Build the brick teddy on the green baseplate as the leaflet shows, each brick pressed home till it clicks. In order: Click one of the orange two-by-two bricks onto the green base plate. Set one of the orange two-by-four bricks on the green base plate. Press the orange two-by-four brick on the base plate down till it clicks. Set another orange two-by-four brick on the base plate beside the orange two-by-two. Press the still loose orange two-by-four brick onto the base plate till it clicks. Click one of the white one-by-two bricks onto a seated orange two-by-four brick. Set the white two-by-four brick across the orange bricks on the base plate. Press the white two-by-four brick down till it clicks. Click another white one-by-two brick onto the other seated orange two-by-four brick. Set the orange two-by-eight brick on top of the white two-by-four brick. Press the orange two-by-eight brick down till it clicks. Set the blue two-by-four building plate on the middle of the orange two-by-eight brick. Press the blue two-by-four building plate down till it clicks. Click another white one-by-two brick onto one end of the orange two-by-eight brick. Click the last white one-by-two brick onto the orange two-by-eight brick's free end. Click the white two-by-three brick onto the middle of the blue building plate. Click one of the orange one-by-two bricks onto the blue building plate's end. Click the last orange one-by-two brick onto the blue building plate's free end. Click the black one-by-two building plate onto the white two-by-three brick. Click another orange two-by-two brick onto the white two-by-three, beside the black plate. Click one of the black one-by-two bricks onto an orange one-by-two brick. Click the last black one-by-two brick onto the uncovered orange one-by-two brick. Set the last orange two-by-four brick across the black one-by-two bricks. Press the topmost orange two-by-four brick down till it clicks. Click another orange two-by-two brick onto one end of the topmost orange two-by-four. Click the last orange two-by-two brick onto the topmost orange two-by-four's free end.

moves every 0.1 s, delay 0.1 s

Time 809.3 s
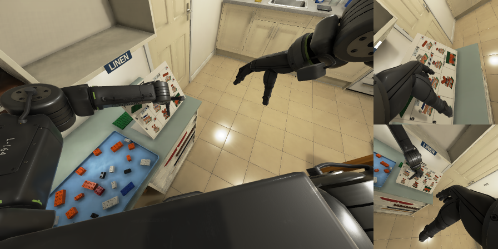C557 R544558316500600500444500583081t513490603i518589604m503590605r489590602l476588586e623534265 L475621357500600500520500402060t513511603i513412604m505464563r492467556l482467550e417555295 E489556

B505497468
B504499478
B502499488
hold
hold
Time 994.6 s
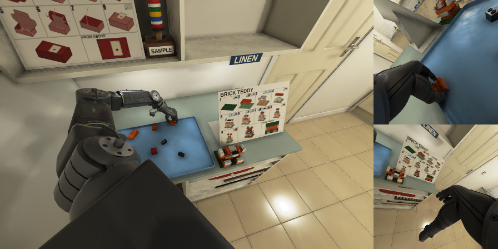C549 R595561243500600500534500594081t513490603i518589604m503590605r489590602l476588586e601537149 L477647383500600500400500502017t513480605i513440605m505463562r492466555l482467550e422567330 E543549

L515457488500499500500m500500497l500500498
L527457478500497500500t503469487i506532487m500500497r500500498l500500498
L539463470500496500500r500500498
L546471464500496499500m500500497r500500498l501500498
L551478461499496499500
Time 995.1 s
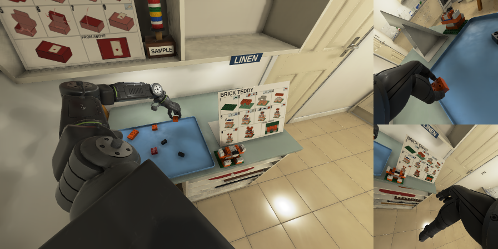C549 R595561243500600500534500594081t513490603i518589604m503590605r489590602l476588586e601537149 L485631378499600500400499500014t513478604i512441605m506463557r492466552l482467547e417559328 E543549

L551481460499495499500m500500498r500500498l500499498
L552483460499495499500m500500498r500500498l500500498
L552483460500494499500
L552482461500494499500m500499498r500499498l500499499
L552483460500494500500
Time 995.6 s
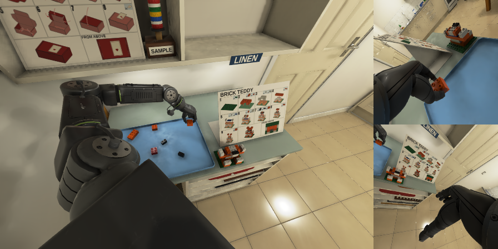C549 R595561243500600500534500594081t513490603i518589604m503590605r489590602l476588586e601537149 L506623361500600500400500493014t513479604i512441605m506463554r492466549l482467544e419560330 E543549

L552483461500495500500
L552485460500495500500
L552486460500495499500
L552489460500494499500r499499499
L552492460500495499500
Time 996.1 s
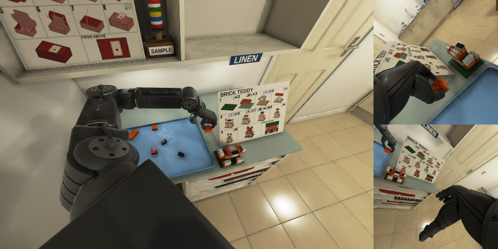C549 R595561243500600500534500594081t513490603i518589604m503590605r489590602l476588586e601537149 L528617345499600500401499486015t513479604i512441605m506462552r492465548l482465543e431568336 E543549

L552495460500495499500
L552498460
L544503465500497500500
L532510475
L517511485
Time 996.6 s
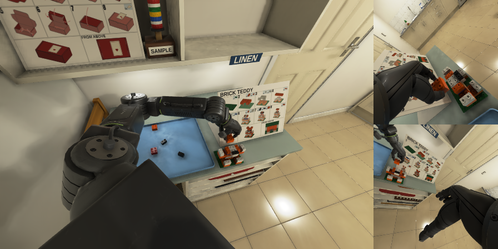C549 R595561243500600500534500594081t513490603i518589604m503590605r489590602l476588586e600537149 L550615329500600500402500479015t513479604i512441605m506462552r491465547l482465543e454579339 E543549

L507509493500500499500
hold
hold
hold
hold
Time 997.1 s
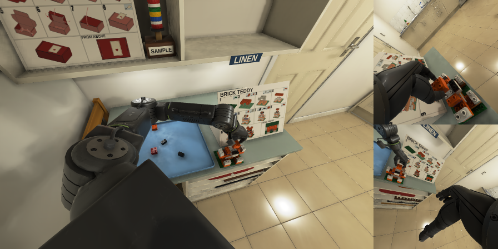C549 R595561243500600500534500594081t513490603i518589604m503590605r489590602l476588586e600537149 L555618325500600500402500479015t513479604i512441605m506462552r491465547l482465543e459582339 E543549

L498506501
L497511502500501500500
L497515501
L498514500
L499512499
L500509499
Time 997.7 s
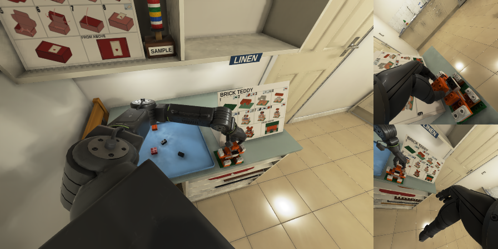C549 R595561243500600500534500594081t513490603i518589604m503590605r489590602l476588586e600537149 L554623326500600500402500480015t513479604i512441605m506462552r491465547l482465543e458584338 E543549

L500505499
L500502499
L499501499
hold
hold
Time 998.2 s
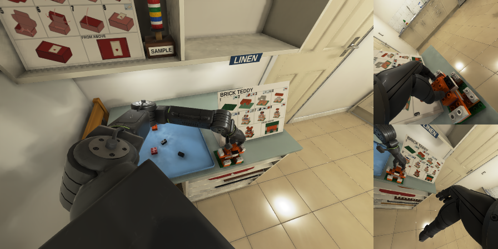C549 R595561243500600500534500594081t513490603i518589604m503590605r489590602l476588586e601537149 L555625326500600500402500480015t513479604i512441605m506462552r491465547l482465543e458585338 E543549

hold
L499501499
L499503499
L499505499
L499508499
L499510499
L499509499
hold
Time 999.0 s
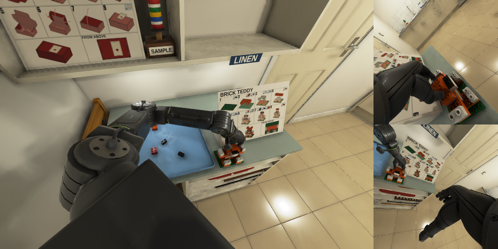C549 R595561243500600500534500594081t513490603i518589604m503590605r489590602l476588586e601537149 L555626326501600500402501479015t513479604i512441605m506462552r491465547l482465543e458585337 E543549

hold
Lt502476492i504524492r500499500
L499503499t501491498i502509498r500499500
L499499499t500501500i500499500r500501500
L499498499t500501500i500499500r500501500
L499497499t500501500i500499500
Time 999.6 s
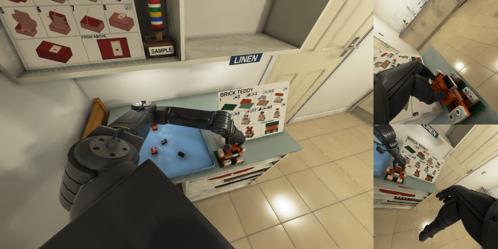C549 R595561243500600500534500594081t513490603i518589604m503590605r489590602l476588586e601537149 L555626326500600500402500479018t512481604i512439605m506462552r491465547l482465543e458585337 E543549

L499493499t500501500i500498500
L498487499t500506500i500495500m500500502r500500501l500500501
L494479500500501500500t500508500i500493500m500501505l500501503
L486473500500504500500t500506500i500496500m500502506r500501505
L467477502500509500500t500502500m500501506r500501504l501502503
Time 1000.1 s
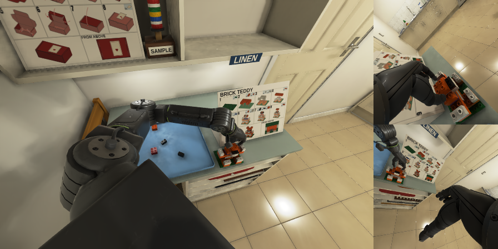C549 R595561243500600500534500594081t513490603i518589604m503590605r489590602l476588586e600537149 L554621325500600500402500480027t512487604i512433605m506463556r491465549l482466545e458584338 E543549

L448486502500515500500i501501500m500500505l501501503
L434498502500519500500r500500502l501501502
L429507502499522500500
L429514502499523500500r500500502l500500502
L431519502499524501500l500500501
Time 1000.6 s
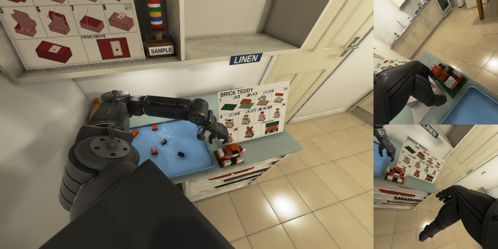C549 R595561243500600500534500594081t513490603i518589604m503590605r489590602l476588586e601537149 L532618326500600500400500503027t512488604i513433605m506464562r492466553l482468548e437574337 E543549

L432523502500524501500r500500502l500500501
L433525502500523500500
L433527503500521500500
L436527503499519500500
L450527502500514500500
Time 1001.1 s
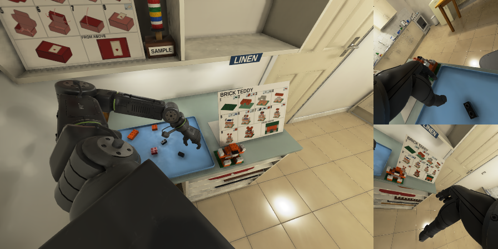C549 R595561243500600500534500594081t513490603i518589604m503590605r489590602l476588586e601537149 L504628327500600500407500536027t512488604i513433605m506464562r492466555l482468550e416559327 E543549

L467525501500509500500
L483518500500504501500
L493510500
hold
hold
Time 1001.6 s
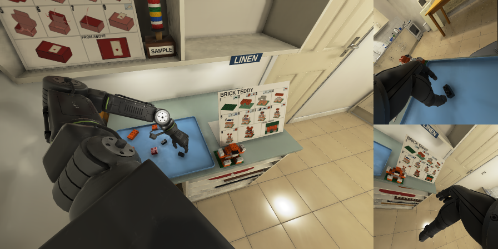C549 R595561243500600500534500594081t513490603i518589604m503590605r489590602l476588586e601537149 L493636328500600500411500545027t512488604i513433605m506464562r492466555l482468550e412554324 E543549

hold
L500501499
L500510499
L500520499
L500528499
L499528499
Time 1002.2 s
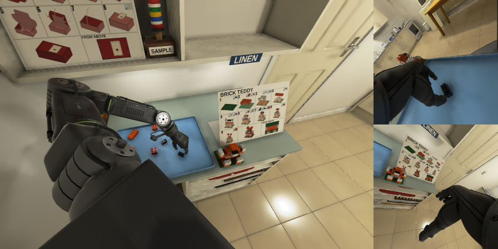C549 R595561243500600500534500594081t513490603i518589604m503590605r489590602l476588586e601537149 L493640328500600500411500545027t512488604i513433605m506464562r492466555l482468550e413556325 E543549

L499519499
hold
hold
L500500499
hold
hold
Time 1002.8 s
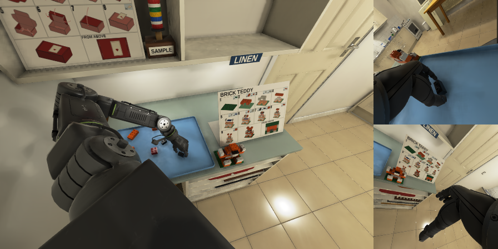C549 R595561243500600500534500594081t513490603i518589604m503590605r489590602l476588586e601537149 L493647327500600500411500545027t512488604i513433605m506464562r492466555l482468550e415560326 E543549

L500500500t501495500i500505500
hold
L500501500t500495500i500505500
Lt500496500i500505500
L499500499t500496500i500505500
L499497499500501500500t500496500i500505500
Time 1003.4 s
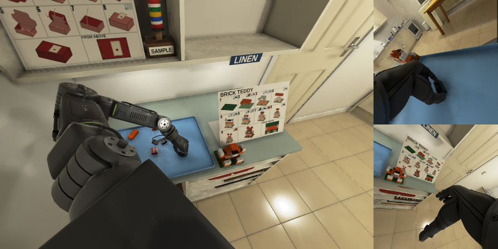C549 R595561243500600500534500594081t513490603i518589604m503590605r489590602l476588586e601537149 L493647328500600500411500545019t513483604i513439605m506464562r492466555l482468550e415561326 E543549

L499486499500506500500t500494499i500507499
L502473499500513500500t501482495i502518494m500500498r500500498l500499498
L512458499500523500500t503471489i505528488m500500497l501500498
L525450498500531500500t503469488i505530487r500500497l501500498
L543449497500536500500t503468487i506531486m500500497l501500498
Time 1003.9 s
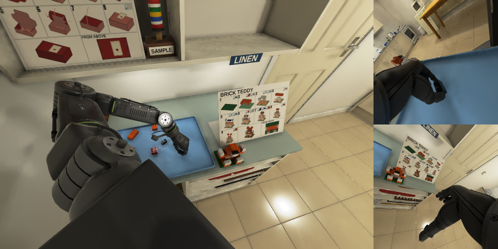C549 R595561243500600500534500594081t513490603i518589604m503590605r489590602l476588586e601537149 L494640328500600500417500556015t513481604i512442605m506463560r492466554l482467548e415559326 E543549

L556454496500539500500r500500498
L565460495500539500500m500500497r500500498l500500498e573535534
L569465495500537500500r500500498e585519535
L571470494500530500500e590500531
L572475494500523500500m500500498r500500498l500499498e590483525
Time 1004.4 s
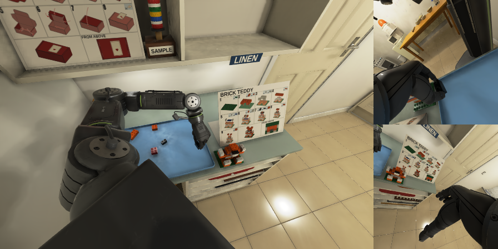C549 R595561243500600500534500594081t513490603i518589604m503590605r489590602l476588586e601537149 L516621326500600500458500591015t513480604i513442605m506463556r492466551l482467546e437571337 E543549

L571484494e581477516
L566492495501506500500e573476508
L550504496m500499498r500499499l500499499e554482502
L531511498e535487500
L514512499e516495499
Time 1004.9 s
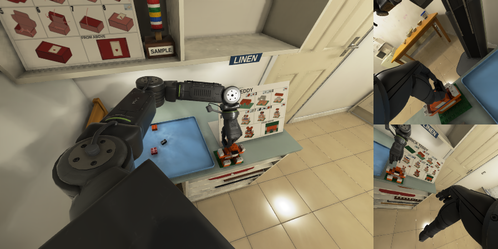C549 R595562243500600500534500594081t513490603i518589604m503590605r489590602l476588586e600537149 L544616324499600499478500598015t513480604i512442605m506463554r492466549l482466544e470564344 E543549

Le506497500
Lr500499499
hold
hold
hold
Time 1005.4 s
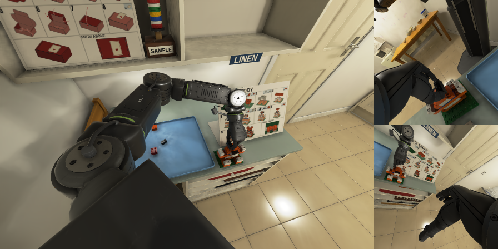C549 R595561243500600500534500594081t513490603i518589604m503590605r489590602l476588586e600537149 L548618324499600500478500597015t513480604i512442605m506462553r492465547l482465543e474561344 E543549

L499505500
L499511500
L499514500
L499513500
L500510500
L500508499
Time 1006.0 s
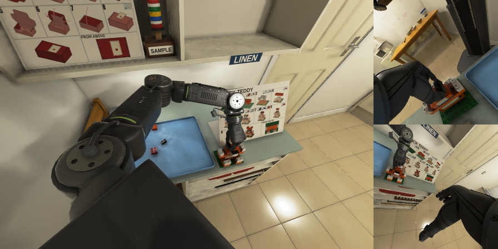C549 R595561243500600500534500594081t513490603i518589604m503590605r489590602l476588586e600537149 L548622324499600500478500597015t513480604i512442605m506462553r492465547l482465543e474563344 E543549

L500507499
L500505500
L500503500
hold
hold
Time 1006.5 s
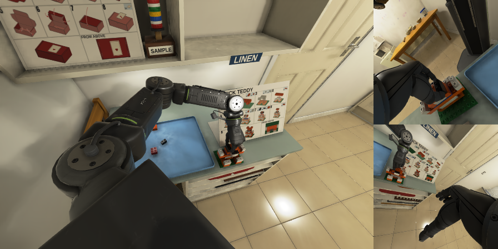C549 R595561243500600500534500594081t513490603i518589604m503590605r489590602l476588586e600537149 L549625324500600500478500597015t513480604i512442605m506462553r492465547l482465543e475565343 E543549

hold
hold
L499503500
L499504500
L499506500
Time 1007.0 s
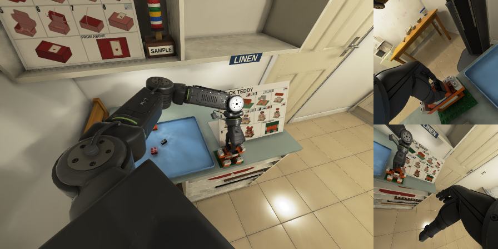C549 R595561243500600500534500594081t513490603i518589604m503590605r489590602l476588586e600537149 L549625324500600500478500597015t513480604i512442605m506462553r492465547l482465543e475565344 E543549

L500506500
L500505500
L499505500
hold
hold
L499502500t501483495i503517495
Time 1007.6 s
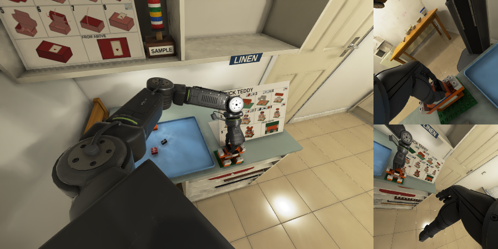C549 R595561243500600500534500594081t513490603i518589604m503590605r489590602l476588586e601537150 L549626324500600500478500597015t513480604i513442605m506462553r492465547l482465543e476566344 E543549

L499499500t500501500i500501500
L499498500i500499500
L499498500t500501500i500499500
L499494499t500501500i500499500
L499489499t500502500i500498500
L499484499t500508500i500492500m500501504r500501503l500500501
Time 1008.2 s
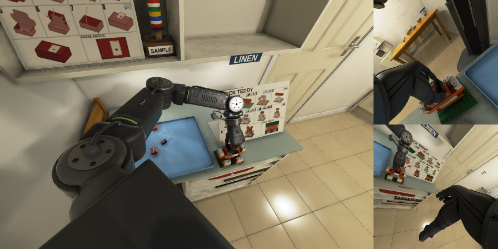C549 R595561243500600500534500594081t513490603i518589604m503590605r489590602l476588586e600537149 L549625324499600500478500597019t513483604i513439605m506462553r492465547l482465543e475565343 E543549

L497481500500499500500t500506500i500493500m500500505l500501505e496487502
L489481503500494500500i500497500m500500505r500502504e486483504
L478482506500487500500t499500500m500500505r500501505l500501502
L466487509500479500500t500499500m500500504l500500501
L457491511500474500500m500500503r500499503l500500501
